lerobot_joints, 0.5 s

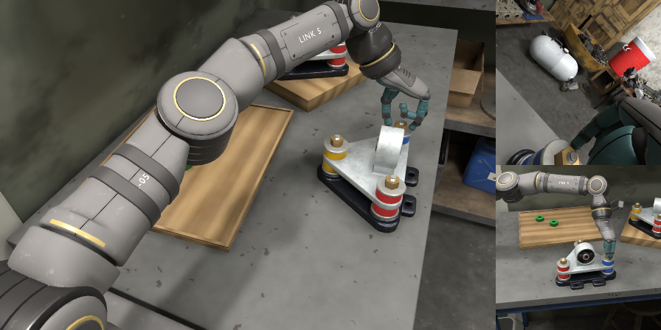R joints -1 75 -67 30 29 75 66, 625 -240 94, 0 0 -100, 4 -100 0, 16, tips 12 19 105, 13 60 105, 5 37 61. Torso joints 531. Base. Camera 12 -246 516, 66 34 -67, 41 -91 -6
{"j1.pos": -1.4, "j2.pos": 75.1, "j3.pos": -66.5, "j4.pos": 30.2, "j5.pos": 29.2, "j6.pos": 74.5, "j7.pos": 65.8, "grip.pos": 20, "thumb_x.pos": 12.4, "thumb_y.pos": 19.3, "thumb_z.pos": 104.6, "index_x.pos": 12.8, "index_y.pos": 59.9, "index_z.pos": 105.3, "middle_x.pos": 5.3, "middle_y.pos": 36.7, "middle_z.pos": 61.0, "t1.pos": 531.3, "forward.pos": 0.0, "left.pos": 0.0, "turn_left.pos": 0.0}

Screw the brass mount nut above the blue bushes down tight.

{"j1.pos": -8.9, "j2.pos": 67.4, "j3.pos": -62.6, "j4.pos": 50.9, "j5.pos": 30.0, "j6.pos": 56.3, "j7.pos": 45.4, "grip.pos": 18, "thumb_x.pos": 12.5, "thumb_y.pos": 20.7, "thumb_z.pos": 104.5, "index_x.pos": 12.9, "index_y.pos": 58.9, "index_z.pos": 105.2, "middle_x.pos": 5.1, "middle_y.pos": 36.9, "middle_z.pos": 62.5, "t1.pos": 531.3, "forward.pos": -0.1, "left.pos": -0.1, "turn_left.pos": 0.0}
